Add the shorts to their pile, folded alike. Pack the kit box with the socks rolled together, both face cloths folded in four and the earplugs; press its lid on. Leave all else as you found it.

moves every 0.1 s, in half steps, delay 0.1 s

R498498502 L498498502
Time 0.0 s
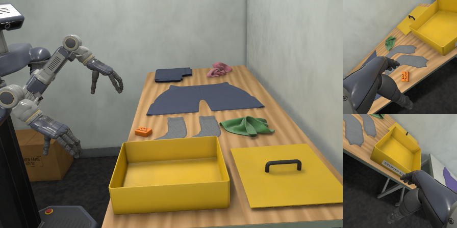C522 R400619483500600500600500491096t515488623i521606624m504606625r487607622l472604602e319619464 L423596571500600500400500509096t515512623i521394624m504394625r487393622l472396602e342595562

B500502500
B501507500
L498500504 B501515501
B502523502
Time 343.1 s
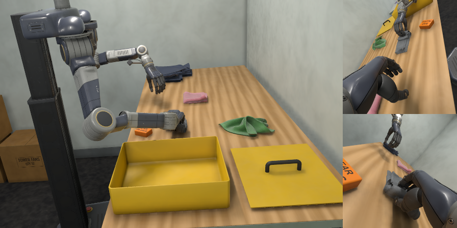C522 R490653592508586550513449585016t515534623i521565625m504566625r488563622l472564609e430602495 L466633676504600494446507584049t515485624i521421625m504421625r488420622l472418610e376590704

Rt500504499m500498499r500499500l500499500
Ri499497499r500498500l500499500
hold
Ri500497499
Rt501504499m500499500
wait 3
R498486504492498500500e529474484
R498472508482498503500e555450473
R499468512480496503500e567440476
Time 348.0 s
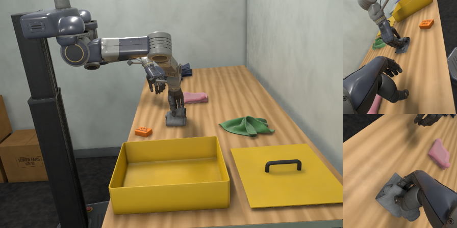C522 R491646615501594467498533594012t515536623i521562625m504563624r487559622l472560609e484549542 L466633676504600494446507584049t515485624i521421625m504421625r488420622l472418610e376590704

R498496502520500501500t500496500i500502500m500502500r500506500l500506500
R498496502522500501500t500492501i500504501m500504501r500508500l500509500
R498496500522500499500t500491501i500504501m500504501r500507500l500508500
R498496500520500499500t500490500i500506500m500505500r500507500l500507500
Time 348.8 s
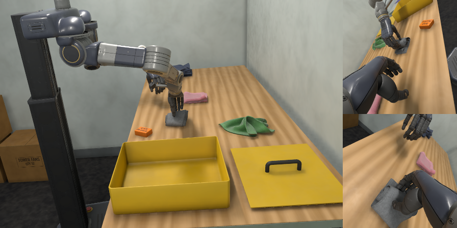C522 R491645618500600496497504600035t515521624i521572626m504572625r487572622l472574609e482558526 L466633676504600494446507584049t515485624i521421625m504421625r488420622l472418610e376590705

R498498504514500501500t500497500i500503500m500503500r500503500l500503500e491522482
R498498506514500499500t500493500i500506500m500507500r500507500l500507500
R498498506514500499500t500497500i500503500m500503500r500503500l500503500
R496498506514500501500t500492500i500507500m500507500r500507500l501507500
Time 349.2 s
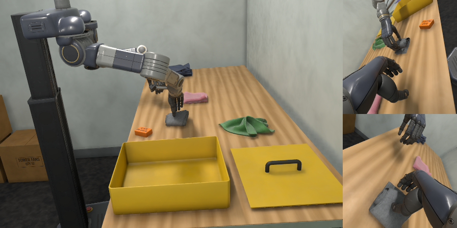C522 R491645620500600507497493600048t515516624i521578626m504579625r487579622l472581610e480563522 L466633676504600494446507584049t515485624i521421625m504421625r488420622l472418610e376590704

R498498506512502499500
R499500510510500499500l500504500
R497504516506500500500
R497506518504500500500
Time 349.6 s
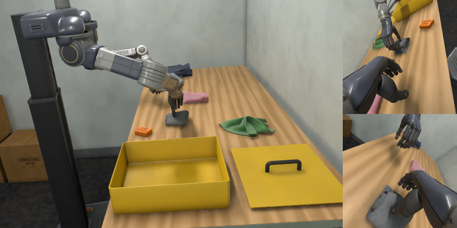C522 R491645623500599515497485599059t515509624i521584626m504584625r487584622l472587610e477569519 L466633676504600494446507584049t515485624i521421625m504421625r488420622l472418610e376590704

R499502516504500500500
R498490500
R499476482
R498468474
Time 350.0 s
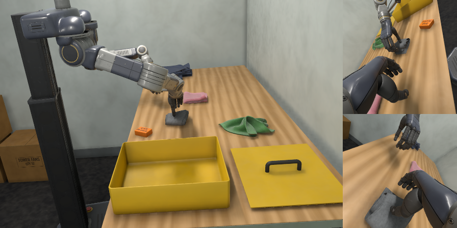C522 R491644625500599517498483599060t515509624i521584626m504584625r487584622l472587610e477571520 L466633676504600494446507584049t515485624i521421625m504421625r488420622l472418610e376590704

R498468474e499478476
R499468476e496480474
R499472476e495484476
R499482484e497490486
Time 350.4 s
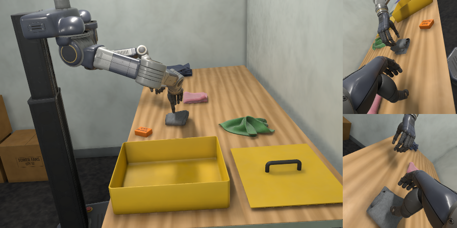C522 R491637619500599517498483598060t515509624i521584626m504584625r487584622l472587610e477567514 L466633676504600494446507584049t515485624i521421625m504421625r488420622l472418610e376590704

Re500498498
hold
hold
hold
R498498496498502500500t500497500i500504500m500504500r500504500l500503499
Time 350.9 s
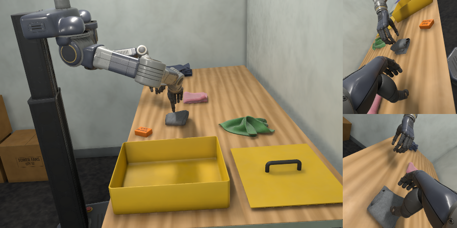C522 R491636618500599517498483599060t515509624i521584626m504584625r487584622l472587610e476565513 L466633676504600494446507584049t515485624i521421625m504421625r488420622l472418610e376590704

R500500494496504500500
R500502494496506500500t500493500i500507500m500507500r500507500l501504499
R498502494494506500500t500497500i500503500m500503500r500503500l500503499
R500502494494506500500t500492500i500508500m500508500r500508500l500507497
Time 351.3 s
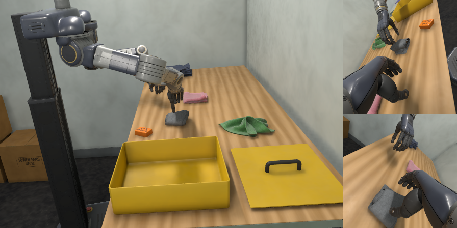C522 R491636617500599514501486599071t515504624i521590626m504590625r487590622l472592608e477563513 L466633676504600494446507584049t515485624i521421625m504421625r488420622l472418610e376590704

R500506494494506500500t500496500i500504500m500504500r500504500l500503499
R500508494492508500500t500490500i500509500m500510500r500510500l499510496
R500508494492508500500t500496500i500504500m500504500r500504500l499505498
R498508496492506500500t500491499i500509499m501510500r500509500l500508496e511472521
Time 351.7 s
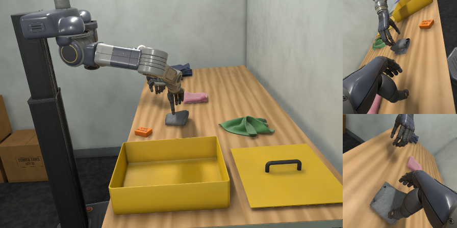C522 R492638616500600509506491599088t515495624i521599626m503598626r487599622l472597606e479558515 L466633676504600494446507584049t515485624i521421625m504421625r488420622l472418610e376590704

R498510498492506500500r500507499l500506497
R498510500l500505497
R498514498
R498520498i500501500
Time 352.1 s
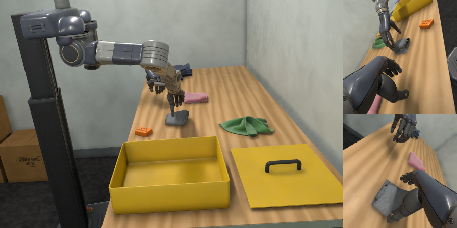C522 R492640616500600504510496599096t515488623i521605624m504606626r487606621l472603603e481553520 L466633676504600494446507584049t515485624i521421625m504421625r488420622l472418610e376590704

R498522498
R498522498
R498524498
R498524498
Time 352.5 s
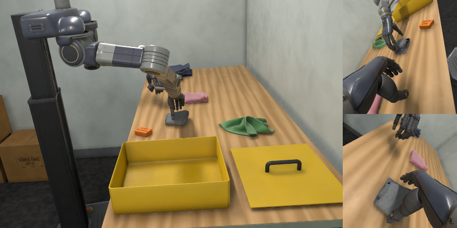C522 R492646616500600504510496599096t515488623i521606624m504606626r487607621l473602603e481557520 L466633676504600494446507584049t515485624i521421625m504421625r488420622l472418610e376590704

R498524498e501514510
R498524498e501512510
R500526498e496524504
R498522498
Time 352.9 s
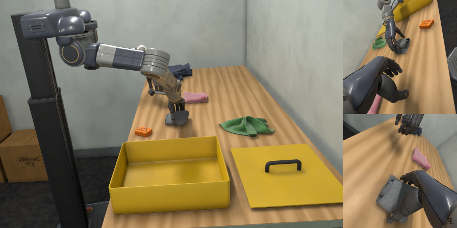C522 R492651616500600504510496599096t515488623i521606624m504606626r487607621l473602603e480560522 L466633676504600494446507584049t515485624i521421625m504421625r488420622l472418610e376590704

R498516498t500502501i500497501m500497500r500497500l499500500
hold
Rt500505501i500497501m500497500r500495500l500499501
Rt500503501i500497501m499500500r500494500l500497501
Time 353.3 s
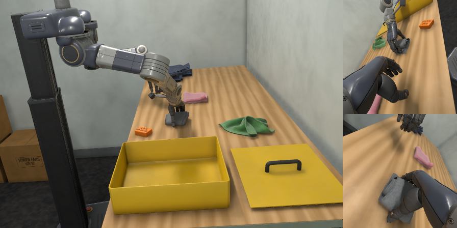C522 R492654616500600504510496599096t515490624i521604625m504604626r487604621l472601604e480564522 L466633676504600494446507584049t515485624i521421625m504421625r488420622l472418610e376590704

Rt500507502i500495501m500498500r500494500l500497501
R498500498502500498500t500508502i500494501l500498501
Rm500498500
Rt500505501i500497500m500498500r500499500l500499501
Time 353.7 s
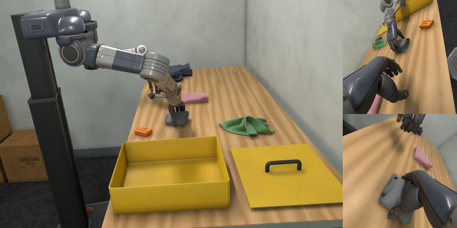C522 R492654616501600505510495599088t515496625i521597626m504602626r487598621l472598606e480564522 L466633676504600494446507584049t515485624i521421625m504421625r488420622l472418610e376590704

Rt500505501r500498500
Rm500498500
R500498498502500500500i500499500l500499501
hold
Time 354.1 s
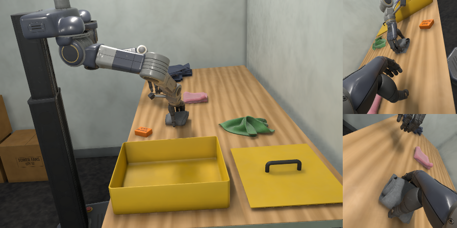C522 R492654616501600505510495599084t515498626i521595626m504600625r487596621l472597606e480564522 L466633676504600494446507584049t515485624i521421625m504421625r488420622l472418610e376590704

Rt500504500i500499500m500499500
R498500500502500500500r500499501
Ri500499500m500499500
Rt500504500i500499500m500498500r500498500l500499501
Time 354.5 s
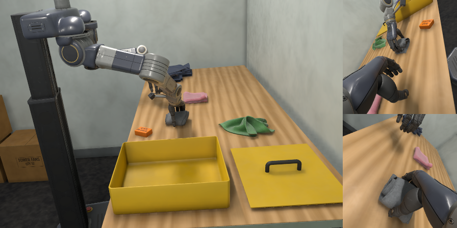C522 R492654616501600506509494599082t515500626i521594626m504599625r487595622l472596607e479564521 L466633676504600494446507584049t515485624i521421625m504421625r488420622l472418610e376590704

R498500498502500500500i500498500r500498500
Rm500498500r500498500l500498501
R496500498504500500500t500504500i500498500r500498500
Rt500504500m500498500l500499500
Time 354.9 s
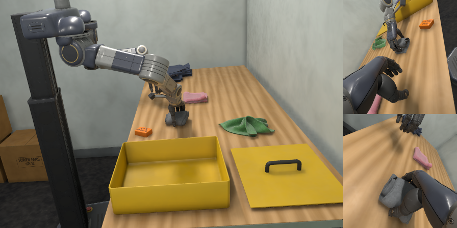C522 R492654615501600506509494599078t515501626i521592626m504597625r487593622l472594608e479565520 L466633676504600494446507584049t515485624i521421625m504421625r488420622l472418610e376590704

Rt501505500r500498500
Ri500498500m500498500r500498500
R498502500504500500500t501505500m500498500r500498500l500499501
Rt500505500i500498500m500498500r500498500
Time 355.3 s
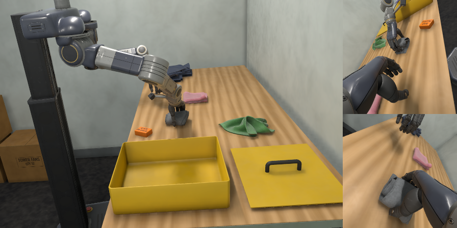C522 R492654615501600507509492599075t515503625i521590626m504595625r487591622l472592608e479565520 L466633676504600494446507584049t515485624i521421625m504421625r488420622l472418610e376590704

Rt500506500i500498500m500498500r500498500l500498501
Rt500506500i500498500m500498500r500498500l500498501
Rt500506500i500498500m500498500r500498500l500498501
Rt500506500i500497500m500497500r500497500l500498501
Rt500506500r500497500l500498500
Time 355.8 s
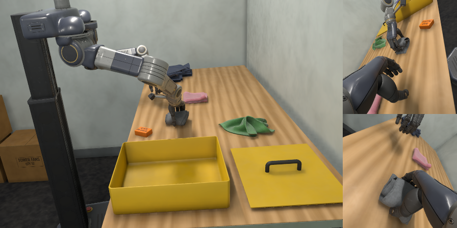C522 R492654615501600508509492599069t515505625i521588626m504592625r487588622l472590609e478566519 L466633676504600494446507584049t515485624i521421625m504421625r488420622l472418610e376590704

Rt501507500i500497500m500497500r500497500l500497500
Rt501507500i500497500r500497500l500498500
Rm500497500r500497500l500500499
Rt500507500i500497500m500497500r500497500l499501498
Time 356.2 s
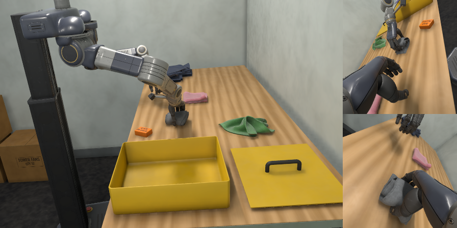C522 R492654615501600508509492599063t515508625i521584626m504589625r487585622l473583611e478566519 L466633676504600494446507584049t515485624i521421625m504421625r488420622l472418610e376590704

Rt500507500i500497500m500497500r500497500l499501498
Rt500508499i500496499m500497499r500497500l499499498
Rt500508499i500496499m500497499r500496500l500498499
Rt500508499i500495499m500495500r500495500l500496500
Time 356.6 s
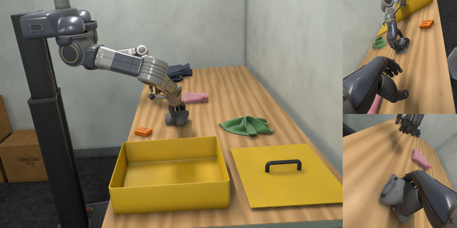C522 R492654616501600508509492599054t515514624i521580625m504585625r487581622l472582609e478566519 L466633676504600494446507584049t515485624i521421625m504421625r488420622l472418610e376590704

Rt500507500i500495500m500495501r500495500l500496500
Rt500506500i500495500m500495500r500495500l500496500
Rt500506500i500496500m500496500r500495500l500496500
Rt500506499i500495499m500496499r500495500l500496500
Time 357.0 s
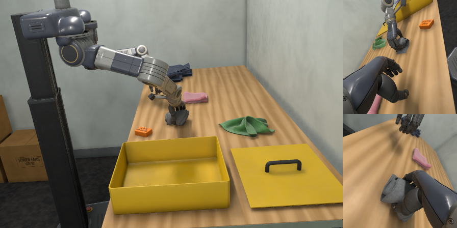C522 R492654616501600509509491599043t515519624i520575625m504579625r487576622l472577609e478567519 L466633676504600494446507584049t515485624i521421625m504421625r488420622l472418610e376590704

Rt500506499m500496500r500496500l500496500
Rt500506499i500496500m500496500r500496500l500496500
Ri500497500
Rt500502500m500497500r500497500l500498500
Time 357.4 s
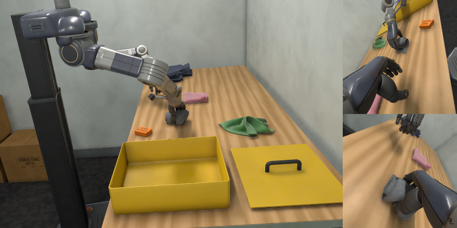C522 R492654616501600509509491599033t515525623i520571625m505575625r487571622l472572609e478567519 L466633676504600494446507584049t515485624i521421625m504421625r488420622l472418610e376590704

Rr500497500l500497500
Rt500499500r500497500
hold
Rt500499500
hold
Rt500499500
R498498498502500500500i501500500m499500500
R498496500508500500500t500496501i501505501m499503501r500505500l500505501
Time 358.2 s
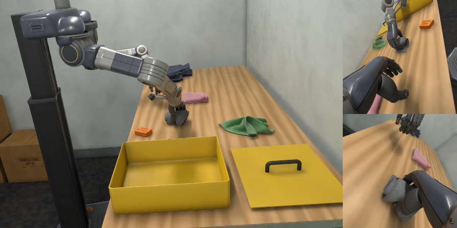C522 R492654616501600509509491599034t515523624i520570625m505573625r487568622l472569609e478567519 L466633676504600494446507584049t515485624i521421625m504421625r488420622l472418610e376590704

R498494502512500499500t500495501i500506501m500504501r500508500l500509500
R500492502514500499500t500486500i500515500m500513500r500516500l500519500
R500492504512500497500t500495500i500505500m500504500r500507500l500508500
R500494506t500490500i500509500m500509500r500511499l501509499
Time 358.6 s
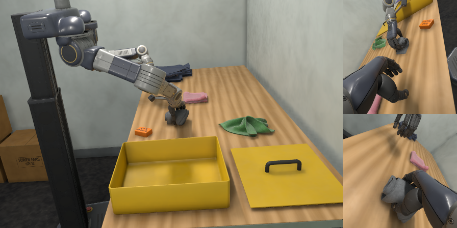C522 R492653617501599517509483598048t515516624i521578626m504579626r487577622l472581610e474573515 L466633676504600494446507584049t515485624i521421625m504421625r488420622l472418610e376590704

R498496508t500497500i500503500m500502500r500504500l501502499
R500498508498502500500t500489500i500511500m500511500r500512500l500509497
R500500508t500496500i500504500m500503500r500504500l500503499
R498500508496500500500t500490500i500510500m500510500r500510500l500507498
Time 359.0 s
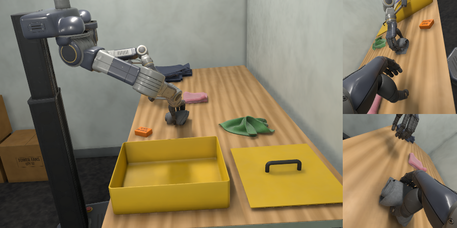C522 R492652618502598518510482598066t515507624i521587626m504587626r487588622l473589609e474574515 L466633676504600494446507584049t515485624i521421625m504421625r488420622l472418610e376590704

R498498508t500495500i500505500m500505500r500505500l500502499
R500498508498500500500t500488499i500508500m500512499r500512500l500510495
R500500508498500500500t500495500i500505500m500506500r500505499l500506497
R498500508496500500500t500492499i500508499m500509500r500509499l499508496
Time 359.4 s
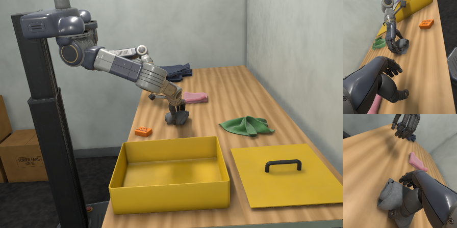C522 R493652620502599516510484598086t515496624i521597626m504597626r487598622l472596606e476572518 L466633676504600494446507584049t515485624i521421625m504421625r488420622l472418610e376590704

R498500506496500500500i500506499e513484523
R498502504492500500500m500504499e516478527
R498504502488500503500l500501500e516476531
R498504502486500501500
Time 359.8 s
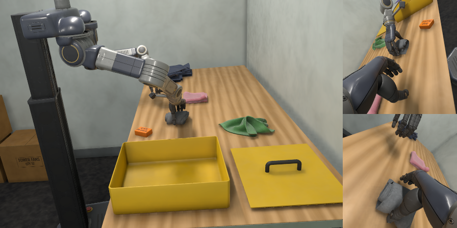C522 R493653622501599512510488599096t515488623i521604625m504606626r487607621l472604602e479568523 L466633676504600494446507584049t515485624i521421625m504421625r488420622l472418610e376590704

R498506502486500501500
R498506502488500501500
R498504500488500501500
R498502498
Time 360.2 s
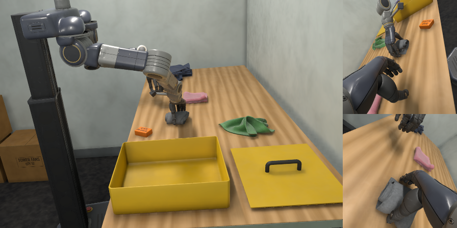C522 R493655622500600502510498599096t515488623i521604625m504606625r487607621l472604602e482562530 L466633676504600494446507584049t515485624i521421625m504421625r488420622l472418610e376590705

Rt500502501i499500500m500497501r500497500l500499501
Ri499500500
R498500494t500504501i500499500m500498500r500495500l500497502
R498502494498500500500t500509503i500498501m500497501r500495500l500497502
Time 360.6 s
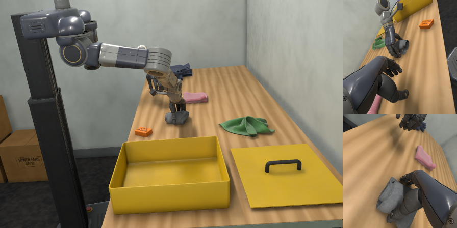C522 R493655622500600499510501600096t515489623i520603625m504606625r487604621l472603603e482561532 L466633676504600494446507584049t515485624i521421625m504421625r488420622l472418610e376590705

R498500494t500514503i500495502m500495501r500496500
Rt500520502i500491502m500493501r500497500l501498501
R498502494t500514502i500493502
R498502494t501513500i500495501m500494501
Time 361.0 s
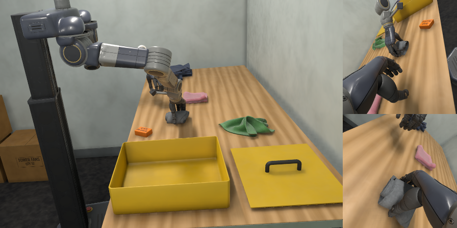C522 R493654622500600499510501600081t515504627i520597627m504604625r487599621l472599605e482561532 L466633676504600494446507584049t515485624i521421625m504421625r488420622l472418610e376590705

R498502494498500502500
R498502494i500497500m500496500r500499500l500499500
R498504494498500500500t500505499i500497500m500495500r500498500l500498501
R496504494i500496500r500497500
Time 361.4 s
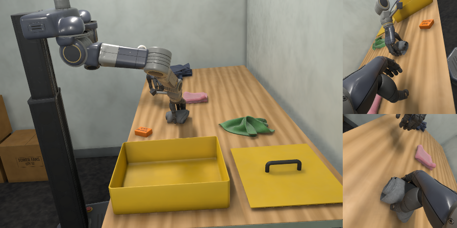C522 R493654621500600498510502599066t516515627i520592628m504600626r487598621l473598606e482561531 L466633676504600494446507584049t515485624i521421625m504421625r488420622l472418610e376590705

R496502494496500500500t500504499i500495500m500495500r500497500l500498501
R498502492t500504498i500493499m500494500r500496500l500497502
R498504492t500505498i500492499m500494500r500495500l500496502
R498504492t500508497i500486498m500488499r500489500l500490502
